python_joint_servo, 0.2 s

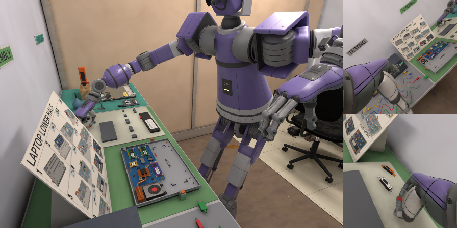R joints 60 60 -54 63 90 -36 -26, 542 -453 21, 1 0 -100, 97 24 1, 5, tips 18 31 107, 18 59 109, 6 44 66, -10 42 58. L joints 86 116 -58 127 113 -55 -14, 324 381 317, 0 0 -100, -90 44 0, 96, tips 15 12 123, 21 -106 124, 4 -106 125, -13 -107 122. Torso joints 476. Base. Camera 750 538 528, -54 -72 -43, -80 60 -1
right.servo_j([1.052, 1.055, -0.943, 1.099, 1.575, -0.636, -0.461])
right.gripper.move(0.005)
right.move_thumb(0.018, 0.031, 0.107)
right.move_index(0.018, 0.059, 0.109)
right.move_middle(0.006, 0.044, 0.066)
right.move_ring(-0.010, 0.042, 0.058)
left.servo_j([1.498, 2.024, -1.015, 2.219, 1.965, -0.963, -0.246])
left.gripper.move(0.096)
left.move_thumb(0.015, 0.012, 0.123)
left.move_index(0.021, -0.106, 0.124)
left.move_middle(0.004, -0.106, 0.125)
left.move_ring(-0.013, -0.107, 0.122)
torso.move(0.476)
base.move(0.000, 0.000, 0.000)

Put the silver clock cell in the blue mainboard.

right.servo_j([1.055, 1.192, -1.041, 1.415, 1.335, -0.575, -0.024])
right.gripper.move(0.000)
right.move_thumb(0.018, 0.036, 0.105)
right.move_index(0.019, 0.053, 0.106)
right.move_middle(0.006, 0.044, 0.065)
left.servo_j([1.497, 2.024, -1.017, 2.219, 1.964, -0.961, -0.247])
